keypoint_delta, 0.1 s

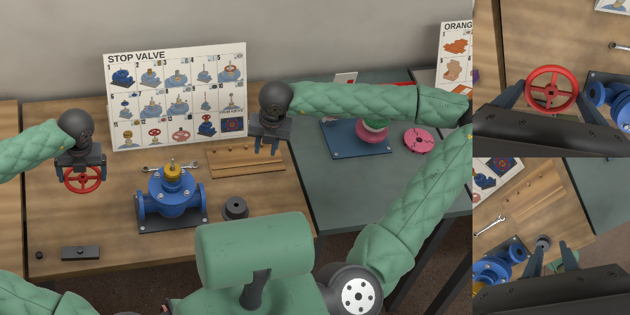R 217 1444 1152, 0 100 0, 100 0 -9, 33. L -267 1502 1069, -1 100 0, 99 1 12, 99. Base. Camera 2437, 8 79 61, 100 -10 0

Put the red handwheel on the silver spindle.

R500500500500500500500500500 L546453501491500501512502500 B500500500
